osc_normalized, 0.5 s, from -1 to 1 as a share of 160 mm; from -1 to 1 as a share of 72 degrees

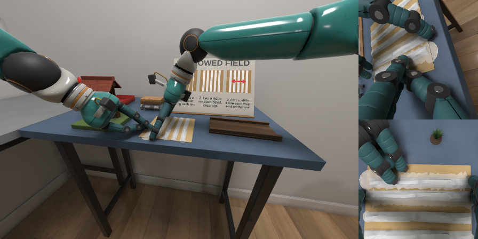R 552 20 816, 11 41 -90, 98 -20 3, 126, tips 0 -82 142, 12 74 146, -12 80 144. L 511 78 810, 24 -68 -70, -65 42 -64, 0, tips 0 -21 140, 12 -22 158, -12 -22 157. Base. Head -5 25. Camera 193 -8 989, 90 -8 -42, -9 -100 0

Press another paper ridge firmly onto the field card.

[-0.016, -0.052, -0.002, 0.000, 0.000, 0.006, -1.00, 0.000, 0.000, 0.000, 0.000, 0.004, -0.007, 0.000, 0.004, -0.007, 0.000, 0.000, 0.000, 0.000, 0.000, 0.000, 1.00, 0.000, 0.005, 0.011, 0.000, -0.025, 0.007, 0.000, 0.021, -0.003, 0.000, 0.000, 0.000, 0.000, 0.000]
